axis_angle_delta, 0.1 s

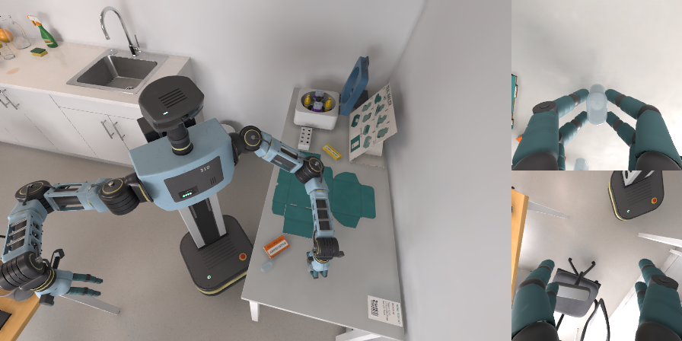R 218 -471 271, 0 0 -100, 34 94 0, 112, tips 19 -66 131, 19 66 131, -19 66 131, -19 -66 131. L 512 283 40, 0 0 -100, 92 -38 0, 20, tips 19 18 129, 19 -18 130, -19 -18 131, -19 19 130. Base. Camera 657 -83 1094, -53 31 -79, 52 85 -1

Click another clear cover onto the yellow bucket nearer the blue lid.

right position: 0.0 0.0 0.0; thumb: 0.0 0.0 0.0; index: 0.0 0.0 0.0; middle: 0.0 0.0 0.0; ring: 0.0 0.0 0.0
left position: -1.3 1.4 4.6; rotation: 0.01 0.01 1.00 5.3; gripper: 0.5; thumb: 0.0 -0.8 -0.2; index: 0.0 1.5 -0.5; middle: 0.0 1.6 -0.7; ring: 0.0 -1.7 -0.6
base: 0.0 0.0 0.0
